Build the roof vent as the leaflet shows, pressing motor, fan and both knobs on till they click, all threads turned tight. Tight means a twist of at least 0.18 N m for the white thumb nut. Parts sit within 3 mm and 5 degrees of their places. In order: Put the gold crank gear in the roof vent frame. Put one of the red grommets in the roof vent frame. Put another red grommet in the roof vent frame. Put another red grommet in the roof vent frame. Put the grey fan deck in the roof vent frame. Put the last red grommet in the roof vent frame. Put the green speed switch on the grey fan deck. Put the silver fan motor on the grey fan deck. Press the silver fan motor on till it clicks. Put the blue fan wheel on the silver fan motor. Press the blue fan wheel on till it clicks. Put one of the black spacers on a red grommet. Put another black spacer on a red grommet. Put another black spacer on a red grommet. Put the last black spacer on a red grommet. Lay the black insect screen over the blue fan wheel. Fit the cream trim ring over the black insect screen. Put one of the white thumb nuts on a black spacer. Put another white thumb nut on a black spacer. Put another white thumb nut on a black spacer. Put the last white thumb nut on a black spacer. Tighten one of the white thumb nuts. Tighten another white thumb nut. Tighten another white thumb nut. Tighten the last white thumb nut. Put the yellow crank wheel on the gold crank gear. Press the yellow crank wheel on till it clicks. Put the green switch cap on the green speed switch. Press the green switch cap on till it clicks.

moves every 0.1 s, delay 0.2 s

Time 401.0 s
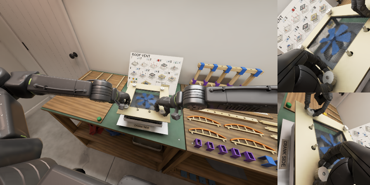C542 R527600321500600500436500577029t511518603i520559604m505560606r492534554l482533549e606533270 L480599330500600500452500412012t512473603i521445605m505453604r492467549l482466544e395541301

L504499500500503500500
hold
Lm499516490r500499499
L504499500500502500500
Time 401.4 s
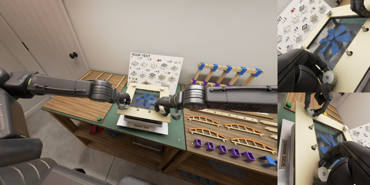C542 R527600321500600500436500577029t511518603i520559604m505560606r492534554l482533549e606533270 L480599330500600500450500413012t512473603i521445605m505453604r492466548l482465543e395541301

hold
hold
hold
L505499499500507500500
L505499499500512500500
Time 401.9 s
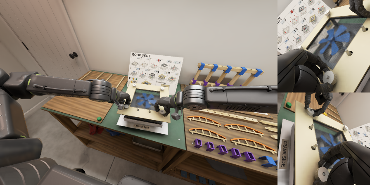C542 R527600321500600500436500577029t511518603i520559604m505560606r492534554l482533549e606533270 L480599330500600500449500414012t512473603i521445605m505453604r492465547l482465543e395542300

L506499499499517500500
L506499499500518500500
L506499499500515500500i496526487m499514491r499499500
L506499498
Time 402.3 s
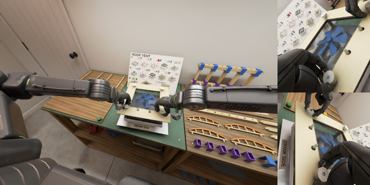C543 R527600321500600500436500577029t511518603i520558604m505560606r492534554l482533549e606532270 L480599330500600500442500419012t514473603i521444605m505454604r492465547l482465543e394542299

Lm499512492
hold
hold
hold
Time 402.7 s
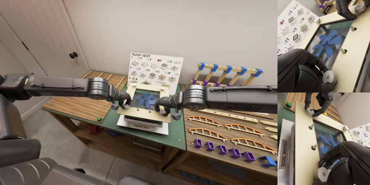C543 R527600321500600500436500577029t511518603i520558604m505560606r492534554l482533549e606532270 L480599331500600500433500426012t515474603i518444605m504455603r491464547l482465543e393543298

R504508498i500503501 L506499498499499500500t501467482i498521491m499509495
R504502499t501500501i500504501m500501500r500500501 L505499498499497500500t500487496i499507498m499503499
R504493500t501498501i500505501m500503500l500500501 L504499499499495500500t500501500i500499500m500499500
R505484505501499500500t501496501i500506501m500504500r500500501 L503499499500494500500t500501500m501498500
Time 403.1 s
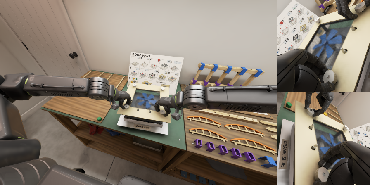C543 R528600321500600500436501577029t511518604i520559604m505560606r492534554l482533549e606532269 L480599330500600499433499425012t516475604i518444605m505455603r491464547l482465543e393543298

R507481522501495501500r500500501l500499501 L502499499500494500500t500501499i500498500m501497500
R510482540501491500500 L501498498501494500500t500500499i500497500m501496500
R513489558500487500500 L501488499t499504500i500494501m500491501r500501501l500500501e502493501
R516493570500485500500 L502478502500495500500t498508500i501491500m500483501r500502503l501502502e503488501
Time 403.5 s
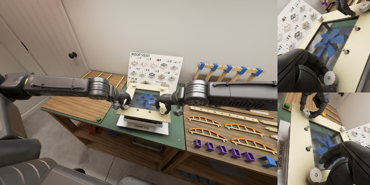C543 R528596324500600500434500575037t512514605i520564605m505564606r492534555l482533550e605531268 L480599330500600499438499422018t516478604i519443605m506454603r491464547l482465543e392542298

R518496576501483501500 L504470513500490500500t497506501i501494500m500483501r500501505l500501503e509481505
R518497577501483501500 L506468525500483500500i501498500m500491501l501502504
R517499573502484501500 L509475538500475500500t498500501i501502500m500498501r500500502l500501505
R515503564501486501500 L511484546500470500500i500503500r500500502
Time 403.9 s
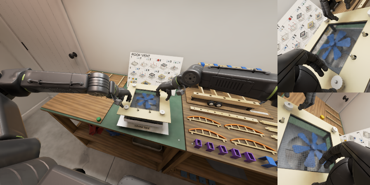C543 R533594345501600499423501564037t512514605i520564605m505564606r492534555l482532550e601537275 L480593332500600499444499417036t514485604i519435605m506437604r491466551l482467545e393540298

R510512545501489501500 L512492550500467500500i500502500
R506519526 L513496551501465500500r500500502e545484528
R503520510 L513497551501465500500r500500502e549479525
R502516502 L513497551501465501500e555477523
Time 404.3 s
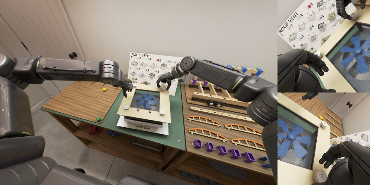C543 R537596365500600499414500551037t512514605i520564605m505564606r492534555l482532550e587549286 L484588348500600498476498403035t513484605i520437605m506437605r491466553l482468549e405533306

R501513499 L513496552501465501500e559476520
R501512499 L512499552501465501500r500500501e561483519
R500514499 L511510548502469500500e557496519
R500517499t501500500 L510524541502473500500
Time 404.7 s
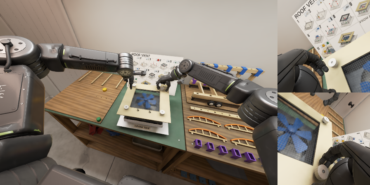C543 R537599366499600500414499551037t512514605i520564605m505564605r492534555l482532550e586551288 L487587362500600498509498400034t513484605i520437605m506437605r491466555l482468550e417527312

L507533529502482501500
L504534517
Rm501501500 L502525508501496500500
L500515503
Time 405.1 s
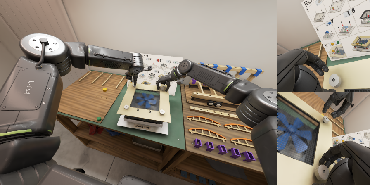C542 R537600367500600501414499551038t512513604i520564605m505564605r492534555l482532550e586552289 L490593375500600499536499407034t513484605i520437605m506437605r491466555l482468550e433527318

Rt502502501
hold
Rm500502501
hold
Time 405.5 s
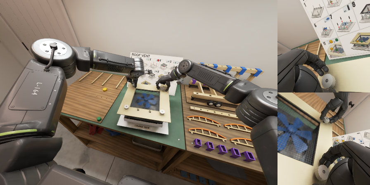C542 R537600367500600500414500551038t512513604i520564605m506564605r492534555l482532550e585552289 L490598376501600500538500407034t513484605i520437605m506437605r491466555l482468550e435531320

Rt502503501
Rt503503501
Ri500501501
Rm499502501 L500501502
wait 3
Rt504503501 L504500494
L509500489
L518500492
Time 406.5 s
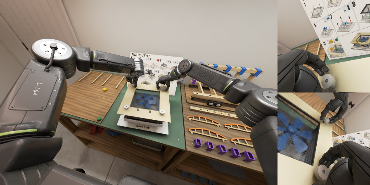C542 R537600367500600500414500551038t512514605i520564605m505565605r492534555l482532550e585552289 L490598377500600500538500407034t513484605i520437605m506437605r491466555l482468550e435531320

Rt504503500i501501500m500501501 L523501502
L513501517m500502500e519503504
Rt504504500i501502500m501501501 L498501526m500505499
R502517499 L476501519m500504499
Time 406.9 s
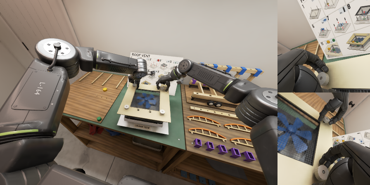C542 R537599367500600500414500551038t512513605i520563605m505564605r492534555l482532550e585552289 L495598375500600500538500407037t513484605i520437605m505433606r491466555l482468550e438531321

Rt504504500 L463501502m500501500
L470501482500500500500
L486501469
Ri499500500 L507501477t495495499e500493498
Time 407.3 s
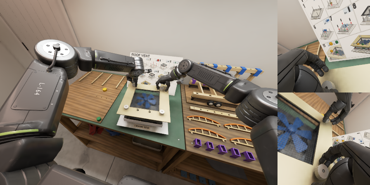C542 R537600367500600501414500550038t513515604i521565605m506566605r492534555l482532550e585552289 L487598378500600500538500407038t516488605i520437605m506438605r491466555l482468550e433531320

L522501491t499498499
L531501505
Rm499500501 L533501512
L519501521i501506500
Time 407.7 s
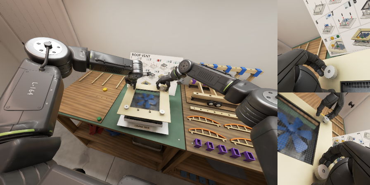C542 R538600368500600501414500550038t513514604i520565605m506565605r492534555l482532550e586552289 L490598373500600500538500408036t512483604i519433606m506438605r491466555l482468550e433530319

Rm499500501 L501501527
L478501519i500501500m500504499
L464501503e470497494
Rt503504501i500499501 L470501482i500499500
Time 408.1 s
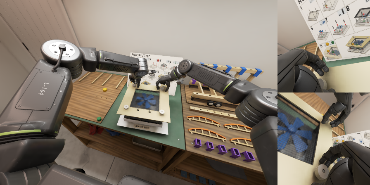C542 R537600367500600501414499550038t513514604i520566605m505565605r492534555l482532550e585552289 L493598380500600499538499407033t512483604i520438605m505437605r491466555l482468550e439532321

L486501470t497498500
L507501476t496495500m500499500
Ri500498500m500499500 L522501491t499499500
Rm500499500 L532501504
